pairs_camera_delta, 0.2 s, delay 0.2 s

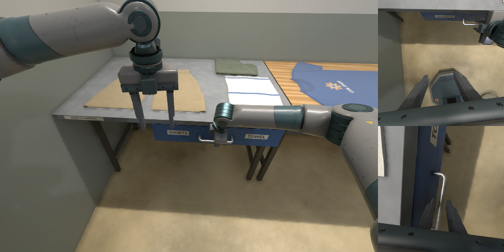R 134 75 839, 3 44 90, -7 90 -44, 28. L -91 -7 496, 0 75 66, 100 -6 7, 69. Base. Head -6 41. Camera 1301, 0 -75 -66

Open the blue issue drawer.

R: position x=-2 y=-16 z=-37 rotation rx=-0.1 ry=+0.0 rz=+0.0 | L: position x=-10 y=-2 z=+10 rotation rx=-0.1 ry=+2.4 rz=+2.2 grip=+1 | base forward=+0 left=+0 turn_left=+0.0
